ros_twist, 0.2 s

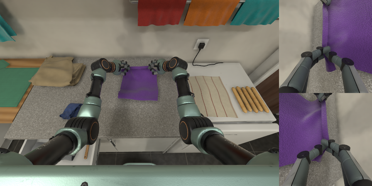R 721 -75 239, 59 49 -64, 73 1 68, 0, tips 0 -5 145, 12 -4 144, -12 7 146. L 721 81 233, 60 -48 -64, -73 0 -68, 0, tips 0 5 145, 12 5 143, -12 -8 146. Base. Head 0 56. Camera 126 0 829, 55 0 -83, 0 -100 0

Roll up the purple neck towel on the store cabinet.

right_twist: {linear: {x: 0.048, y: -0.007, z: -0.054}, angular: {x: -0.04, y: -0.03, z: -0.03}}
right_gripper: {position: 0.001}
right_thumb: {thumb_x: 0.000, thumb_y: 0.000, thumb_z: 0.000}
right_index: {index_x: 0.000, index_y: 0.000, index_z: 0.000}
right_middle: {middle_x: 0.000, middle_y: 0.000, middle_z: 0.000}
left_twist: {linear: {x: 0.049, y: -0.004, z: -0.046}, angular: {x: -0.01, y: -0.01, z: 0.02}}
left_gripper: {position: 0.000}
left_thumb: {thumb_x: 0.000, thumb_y: 0.000, thumb_z: 0.000}
left_index: {index_x: 0.000, index_y: 0.000, index_z: 0.000}
left_middle: {middle_x: 0.000, middle_y: 0.000, middle_z: 0.000}
cmd_vel: {linear: {x: 0.000, y: 0.000}, angular: {z: 0.00}}
head: {pan: 0.00, tilt: 0.00}
